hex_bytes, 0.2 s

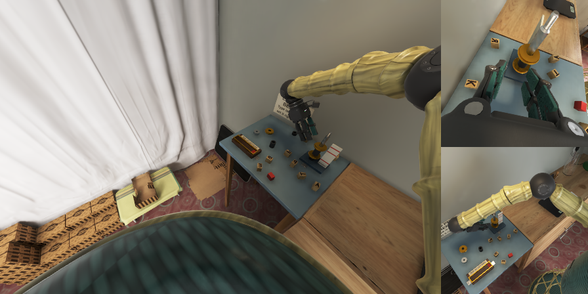R 424 482 524, 46 71 -54, -76 0 -65, 42. Camera 598, 0 74 68, 100 0 0

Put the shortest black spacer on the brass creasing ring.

67C6677DA8FC8056F29F6
